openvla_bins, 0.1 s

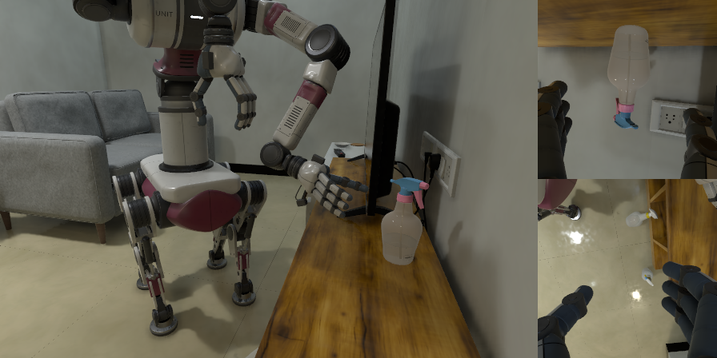R -100 -127 694, 0 96 29, 94 10 -33, 80, tips 0 -49 145, 23 47 146, 0 48 147, -23 48 147. L 207 41 799, 80 44 -40, 54 -24 81, 126, tips 0 76 145, 23 -74 147, 0 -74 147, -23 -74 146. Camera 404, 0 -96 -28

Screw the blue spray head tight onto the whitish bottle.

done
